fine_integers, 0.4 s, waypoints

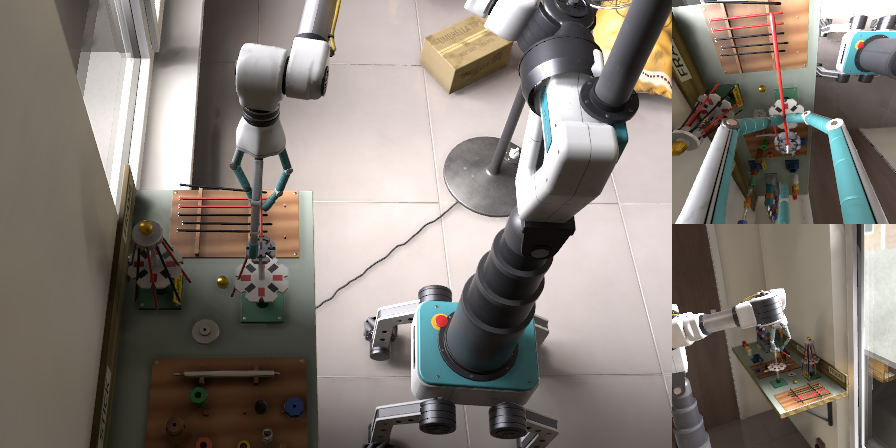R 519 40 241, 0 22 -98, -87 49 11, 81, tips 0 -6 199, 8 4 200, -108 63 186. Base. Camera 421 857 1493, -3 -53 -84, -100 -5 6
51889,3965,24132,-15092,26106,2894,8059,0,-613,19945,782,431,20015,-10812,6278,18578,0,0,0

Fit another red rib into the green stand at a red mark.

51830,4509,20780,-14851,26227,2899,6540,0,-158,19778,296,-228,19743,-10820,6286,18570,-12,-3,0
